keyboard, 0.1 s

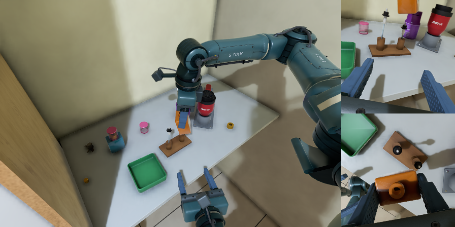R 30 402 429, -8 100 1, 5 -1 100, 55. L 61 514 293, -18 17 97, 98 2 18, 72. Base. Camera 573, -1 67 74, 100 1 0

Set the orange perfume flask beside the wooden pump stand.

R> d4 f16 s12 q2 j2 x17
